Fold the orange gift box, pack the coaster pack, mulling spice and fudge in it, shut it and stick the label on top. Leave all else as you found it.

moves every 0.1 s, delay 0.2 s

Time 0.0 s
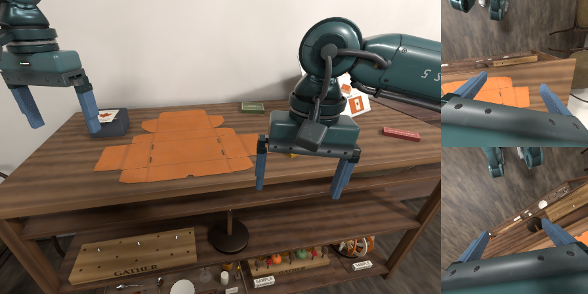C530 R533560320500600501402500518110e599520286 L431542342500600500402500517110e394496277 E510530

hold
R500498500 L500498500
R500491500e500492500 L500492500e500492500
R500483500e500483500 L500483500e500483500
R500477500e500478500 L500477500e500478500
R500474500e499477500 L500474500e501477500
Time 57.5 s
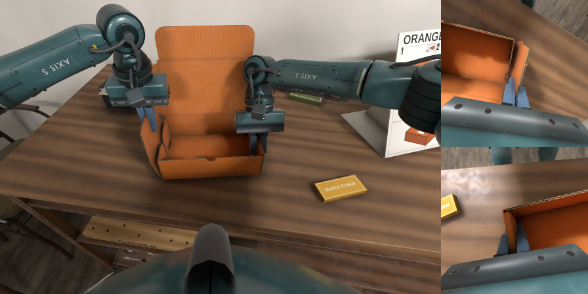C546 R525605338503589454400500495010e578541314 L461585346500600500400500494002e403545302 E498547

L469478500500500494540
L459486500502498490500
L451497500504496486500
L452509500504495482500
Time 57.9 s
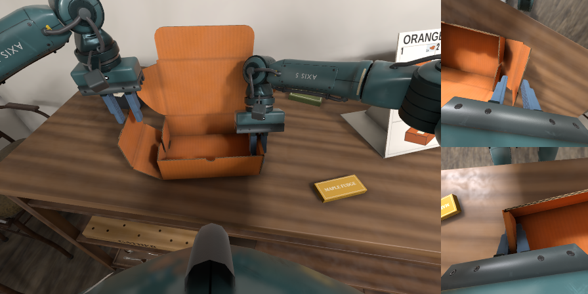C546 R525605338502589454400500495010e578541314 L449576345508600501401508494034e395543296 E498547

L461519501505494479500
L481531503505492476500
L502539504505492474500
L522538505504494476500
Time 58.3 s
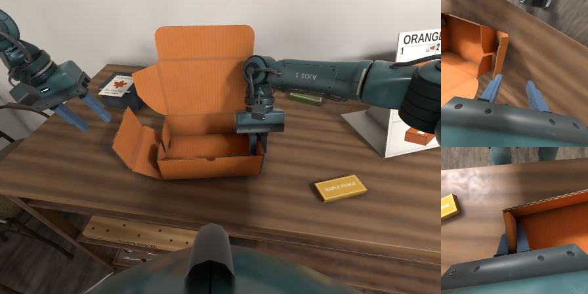C546 R525605338503589454400500495010e578541314 L431581345536593511408537487052e379547277 E498547

L534533505503495479500
L540524505502498483500
L539515504501501487500
L535503503500504492500e509509513
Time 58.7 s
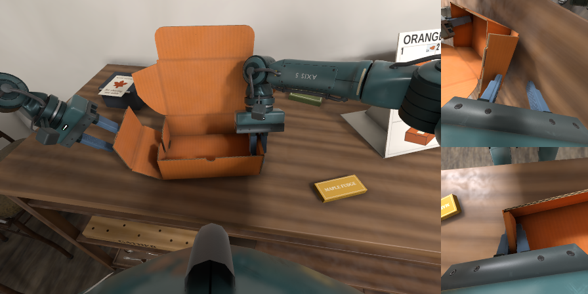C546 R525605338503589454400500495010e578541314 L441596346564574519428567483052e375556267 E498547

L530494502499507496500
L529488501499509498500
L528486501499509500500
L527487502499509503500
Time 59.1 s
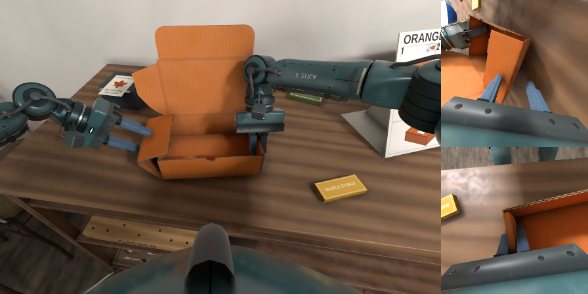C546 R525605338503589454400500495010e578541314 L455595346574566515435575488052e379560271 E498547

L526491502498508507500
L521497502496506513500
L513503502495505519500
L507506502494504523500
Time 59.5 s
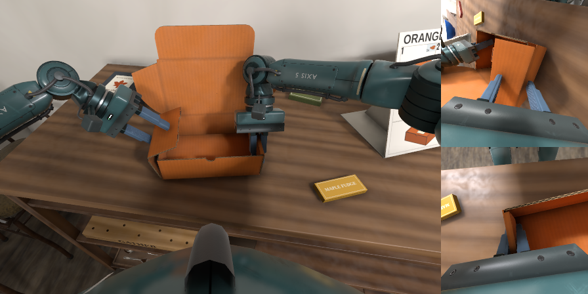C546 R525605338503589454400500495010e578541314 L467590346570571504429570495052e385560281 E498547

L504509500492504526500
L502511497489504527500
L502513493487503526500
L501513491486503523500
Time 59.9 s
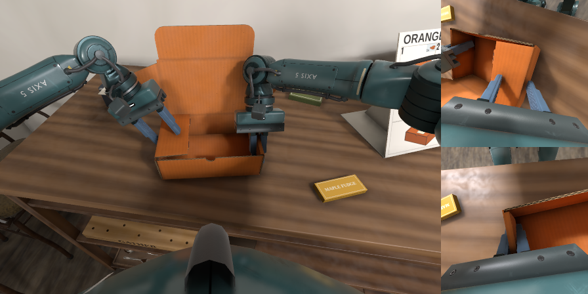C546 R525605338503589454400500495010e578541314 L470592346540591492408540494052e395553294 E498547

L500514489485503520500
L499517485483502513500
L498519481482501507500e515502507
L497520482483501504500e510501504
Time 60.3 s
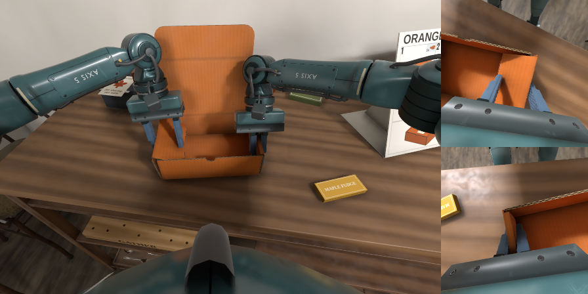C546 R525605338503589454400500495010e578541314 L470597341508595471400507494052e410549305 E498547

L497515486486501502500e508502503
L499509493
L500504499498500501500
L500503501
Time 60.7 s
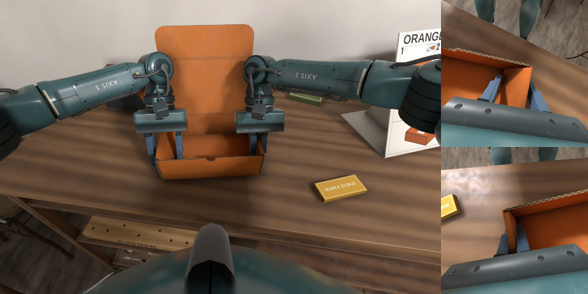C546 R525605338503589454400500495010e578541314 L469603334503587451400500494052e415550307 E498547

L500503501499500500500
L499502501499500500460
L497502501499500500460
L495502501499499500460e496497499
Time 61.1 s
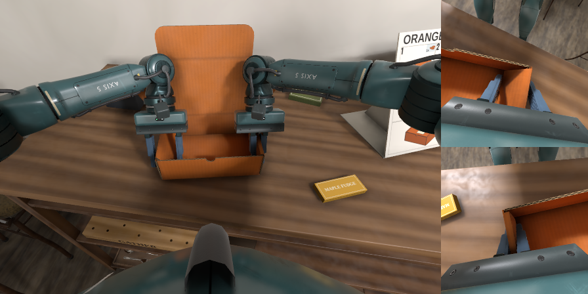C546 R525605338503589454400500495010e578541314 L469603333503587450400500494052e416550307 E498547

L493502501e494492499
Re492508501 L491502501e493493498
L493503502e495496498
L496505502e498500499
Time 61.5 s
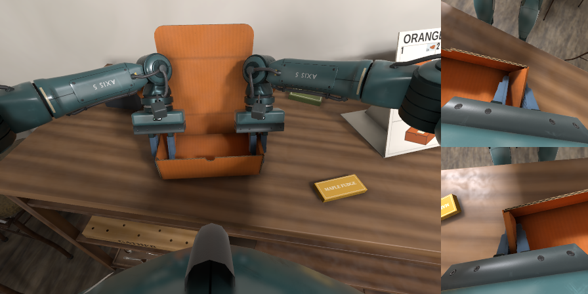C546 R525604338502589454400500495010e578540314 L467602333503587450400500494020e415548307 E498547

L498509502
L498511502499499500500
L499507502
L499501502500499501500
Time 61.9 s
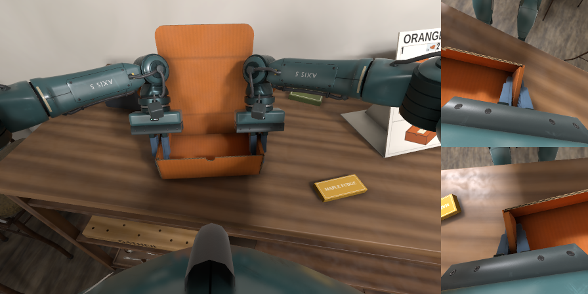C546 R525605338502589454400500495010e578540315 L466603333503586450400500494010e414547307 E498547

L499500502
L499501502
L499508502
L500514502498500499500
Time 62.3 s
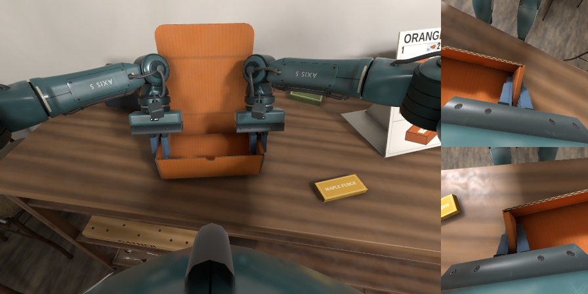C546 R525604338502589454400500495010e578539314 L466603333503586450400499493010e414547307 E498547

L499520502497499500500
L499524502497499500500
L500523501
L499519500
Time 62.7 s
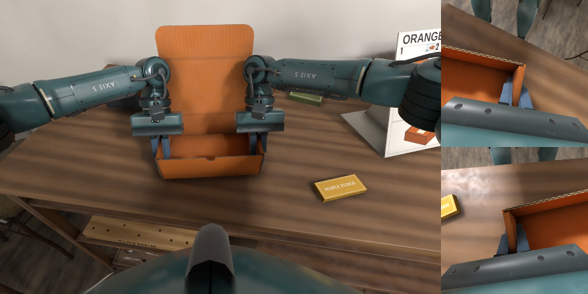C546 R525605339502589454400500495010e577540315 L466605334502587451400499494010e414548308 E498547

L500514499
L500510499493498499500
L500509499
hold
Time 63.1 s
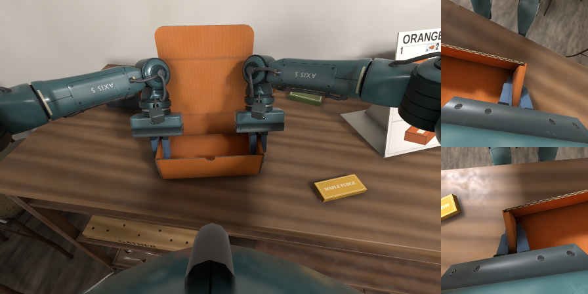C546 R525604338502589454400500495010e577540315 L466605334502588453400499494010e413548307 E498547

hold
R502510497492500500540 L500506499493499500540
R502507497493500500540 L501502499494499500540
R502504497493500499540 L501499499495499499540
R501501497494501499540 L501495500498499499540
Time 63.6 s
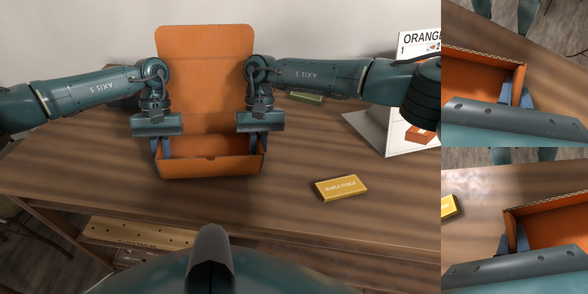C546 R525604338502589454400500495015e578540314 L466605334502588453400499494016e413548306 E498547

R501497498497501500540 L501486500502499500540
R501492498500500500533 L500477501507499500500
R500484499504500501500 L500468502515500501500
R500477501509500501500 L499462501521500502500
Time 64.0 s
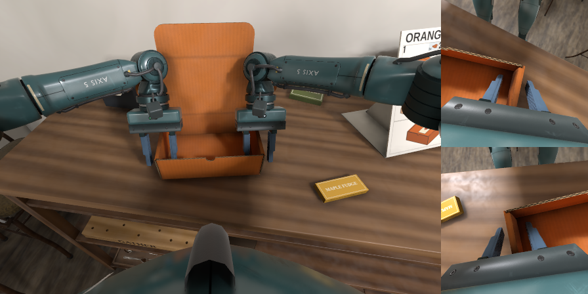C546 R526603336503588452400500495051e578539313 L466600333503589455400500493052e412546305 E498547

R501469502516500501500 L496460498522499501500
R501462502521501501500 L493462496520498500500
R505461498521502502500 L490473492513497500500
R509465495518503502500e529473482 L490486491506497500500
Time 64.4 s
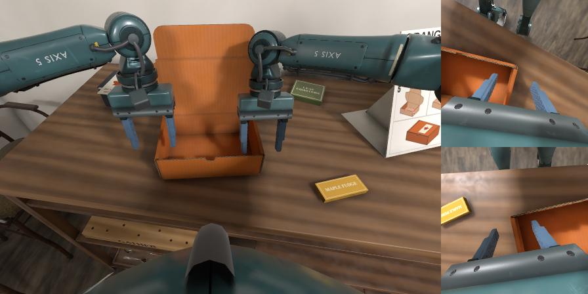C546 R526591337502595470400500495070e584532311 L465583333502599485400500492070e403536301 E498547

R512477493512503501500 L494495495502498500500
R512488492506503501500
R507496495
R502499498500501500500 L500501500499500500500
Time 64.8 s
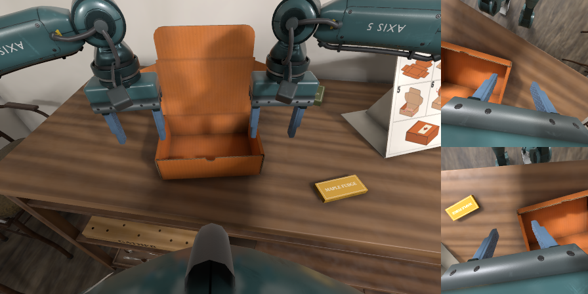C546 R530578335499600493400499499070e596521305 L462578330502600495401501488070e396532296 E498547

hold
R500501500
hold
hold
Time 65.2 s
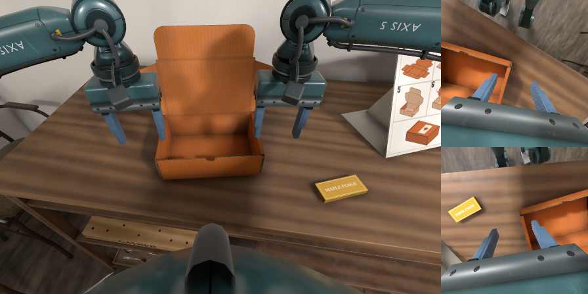C546 R531577334499600494400499501070e599520303 L461578330502600494401501488070e396532296 E498547

L500501499
R501500499 L500500498
hold
hold
hold
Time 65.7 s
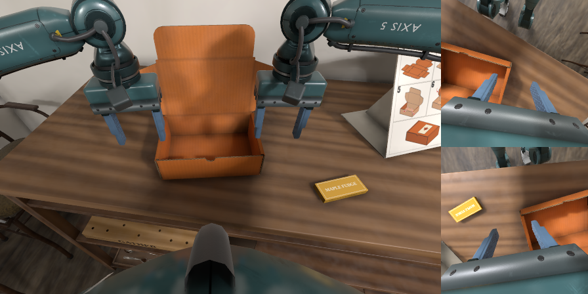C546 R531577333499600494400499501070e599520303 L462578329502600494401501488070e396532296 E498547

B499500503
B499499513
B498496530
R500501500 B497494546
B496492557
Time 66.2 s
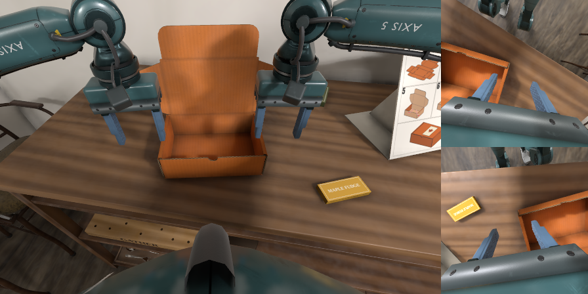C546 R531577333499600494400499501070e600520301 L461578330502600494401501488070e396532297 E498547

B496491563
B497491563
B497493557
B497494548
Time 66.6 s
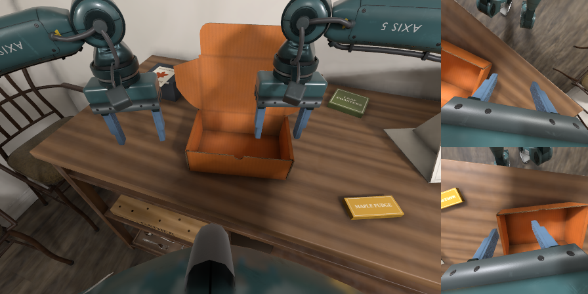C546 R531577333499600494400499501070e599520303 L461578330502600494401501488070e396532296 E498547

B498496534
B499498517
hold
hold
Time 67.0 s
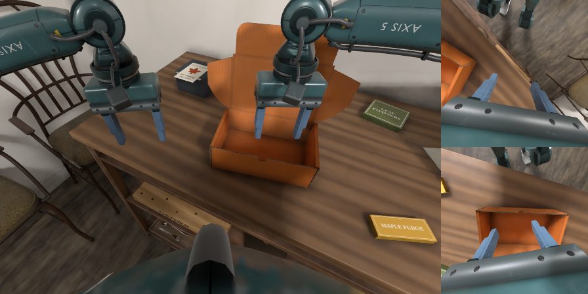C546 R531577333499600494400499501070e599520302 L462578330502600494401501488070e396532297 E498547

hold
hold
hold
E488498
E462495
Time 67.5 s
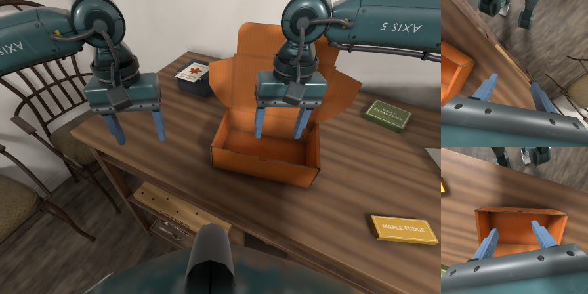C546 R531577333499600494400499501070e599520302 L461578329502600494401501488070e396532296 E498547

E428492
E398488
E382486
E383486
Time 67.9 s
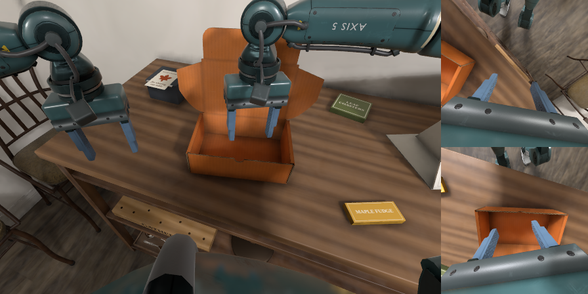C545 R512578337500600494402499482070e584521319 L444578320503600494405501470070e385533275 E487546

E401489
E434493
hold
hold
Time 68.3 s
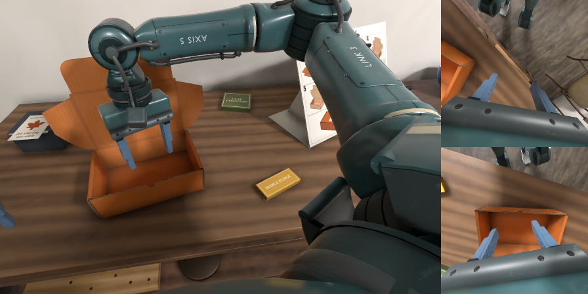C542 R462579329503600494421499438070e534522347 L409579283505600496430501429070e379534215 E460543

hold
hold
hold
hold
R506500508501502500540
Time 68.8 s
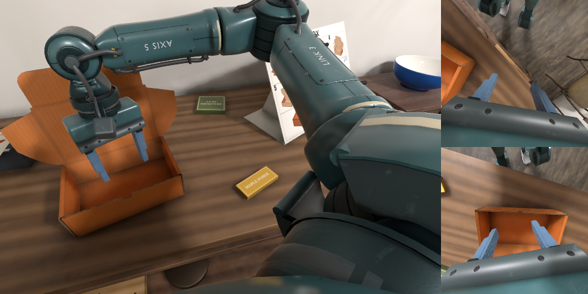C541 R454579326503600495426499433070e524522349 L405579275506600497435501424070e380534206 E455542

R512500519502505501500
R520499532503508502500
R528499542504510503500
R534499549505512504500
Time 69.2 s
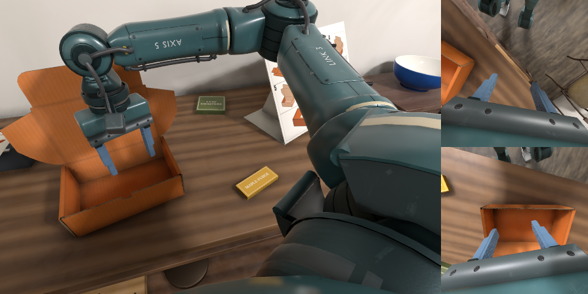C541 R458579331502600497423499436071e528522350 L405579275506600497435501424070e380534206 E455542

R537499551506514504500e547504498
R543498548508516504500e550504494
R548498543511518504500e554507490
R551499541513520505500
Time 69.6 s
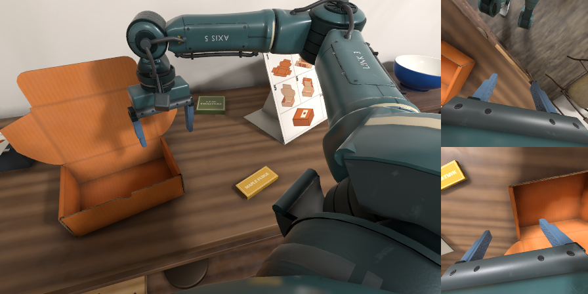C541 R473578353496600505412499453106e548524350 L405579275506600497435501424070e380534205 E455542

R548501542513520506500
R534505550512516506500
R517510559510512506500
R504513563508510505500
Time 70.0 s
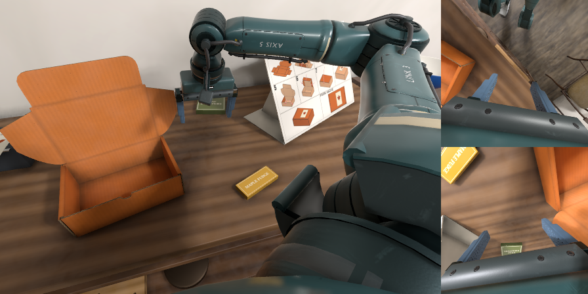C541 R494578372492596525402497480110e571529344 L405579275506600497435501424070e380534206 E455542

R497514565508509505500
R494515566508508506500e480499509
R493514564508508506500
R493512560508507506500
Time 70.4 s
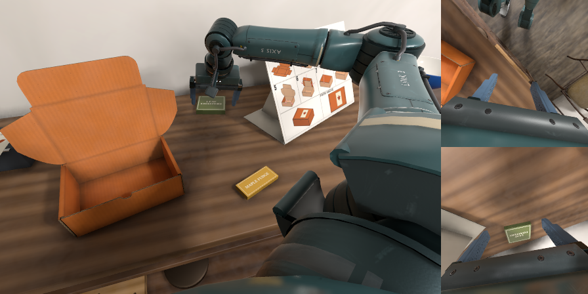C541 R497584399489592538401490494110e571532344 L405579275506600497435501424070e380534206 E455542

R494512553507506505500
R495509539505505504500
R495505525503503503500
R496502512502501501500
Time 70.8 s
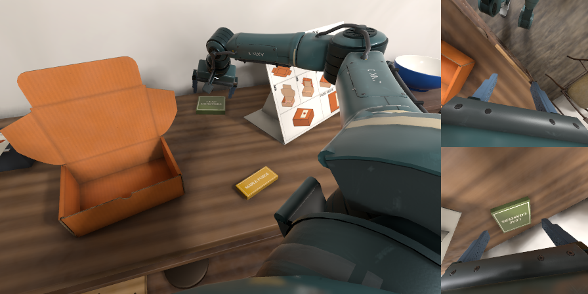C541 R496590424487586549402483504110e561534349 L405579275506600497435501424070e380534205 E455542

R497501504
hold
hold
hold
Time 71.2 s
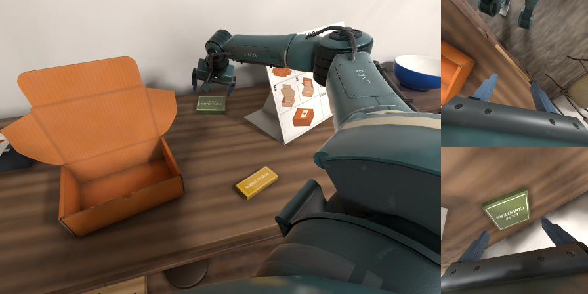C541 R495591429486585551402481505110e556535350 L405579275506600497435501424070e380534206 E455542

hold
hold
R499499499
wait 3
R502510506
R505519511500499501500
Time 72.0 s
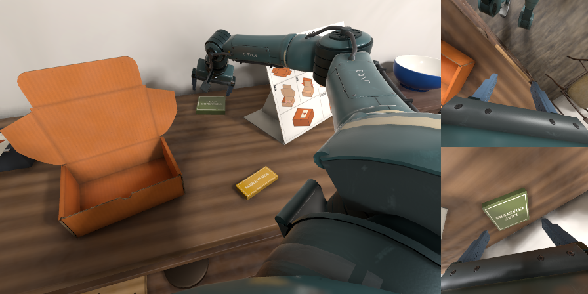C541 R494590429486585551402481505110e556534350 L405579275506600497435501424070e380534206 E455542

R504524513
R502523513500499500500
R499520511
R497514508
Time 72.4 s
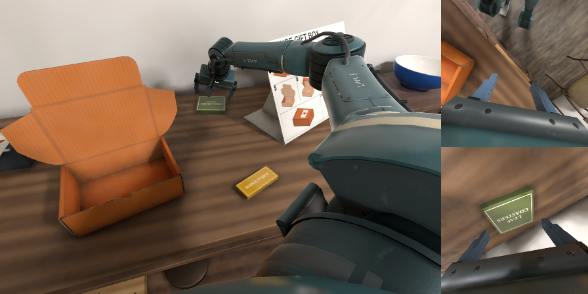C541 R496597433485585550402480504110e554537350 L405579275506600497435501424070e380534206 E455542

R495508505
R493503502500500499500
R494502500500500495500
R496503500500500491500
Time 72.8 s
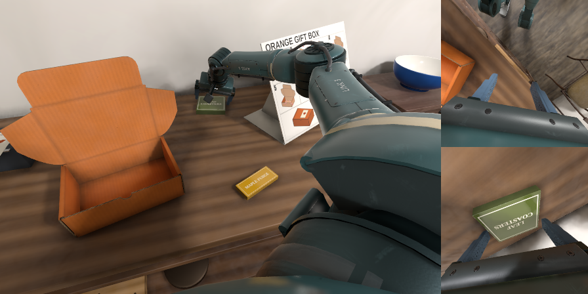C541 R494604437485585550402481504110e547541352 L405579275506600497435501424070e380534206 E455542

R497505500500500491500
R498505500500500492500
R499506500500500493500
R499505500500500494500
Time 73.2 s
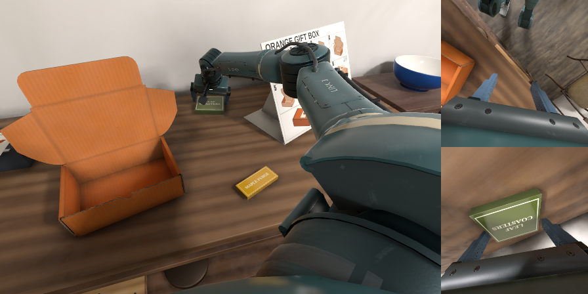C541 R492605437494586550400491503110e541541352 L405579275506600497435501424070e380534206 E455542

R500503500
hold
hold
hold
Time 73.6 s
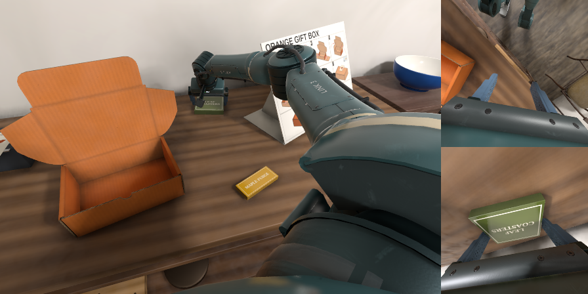C541 R492607437502587550400500503110e537542352 L405579275506600497435501424070e380534206 E455542

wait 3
R501500501
hold
R500501500
hold
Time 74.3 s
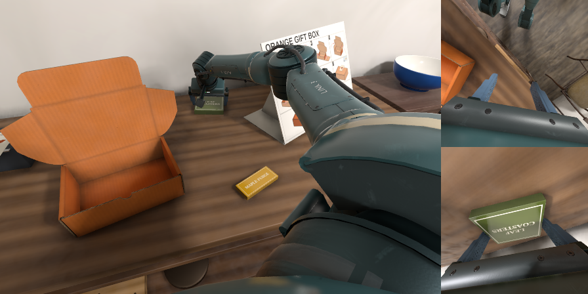C541 R492607437501587550400500504110e537542352 L405579275506600497435501424070e380534206 E455542

hold
R500499500500500500497
hold
R500500500500500500497
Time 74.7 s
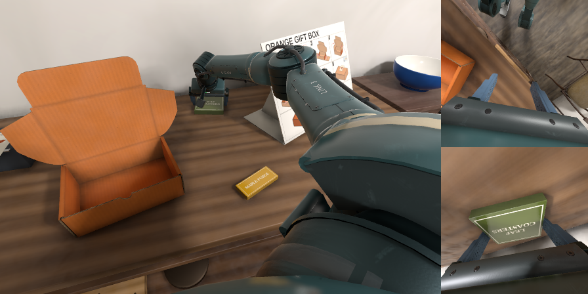C541 R492608437501587550400499504110e537542352 L405579275506600497435501424070e380534206 E455542

hold
R500495500
R500486500
R501473497
R501460491
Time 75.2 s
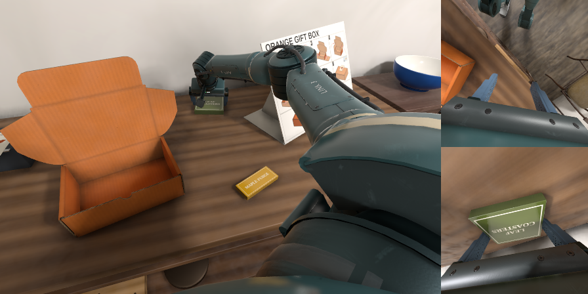C541 R492607437501587550400500503108e537542352 L405579275506600497435501424070e380534205 E455542

R504462478499500499500e525475498
R508474460497499498500
R512484447496498498500
R513486440496498498500
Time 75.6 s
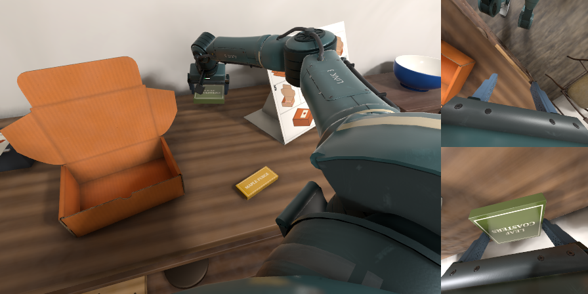C541 R493593432502587550400500503108e544534352 L405580275506600497435501424070e380534206 E455542

R513486436495498497500
R513487435495498497500
R513487435495498497500
R511486434495498497500
